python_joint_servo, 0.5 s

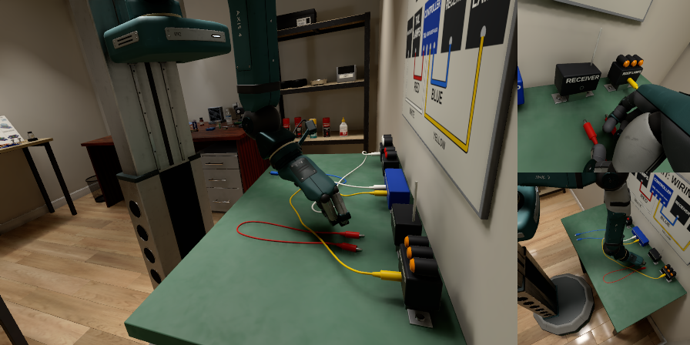R joints 13 83 101 -46 34, 553 -79 31, 23 29 -93, 77 -63 0, 10, tips 18 29 106, 18 65 108, 6 43 75. Torso joints 936. Base. Camera 716 -506 298, -58 75 -33, 81 57 -12
arm.servo_j([0.223, 1.444, 1.760, -0.796, 0.593])
arm.gripper.move(0.010)
arm.move_thumb(0.018, 0.029, 0.106)
arm.move_index(0.018, 0.065, 0.108)
arm.move_middle(0.006, 0.043, 0.075)
torso.move(0.936)
base.move(0.000, 0.000, 0.000)

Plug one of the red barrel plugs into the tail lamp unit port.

arm.servo_j([0.218, 1.491, 1.655, -0.737, 0.595])
arm.move_middle(0.006, 0.044, 0.075)
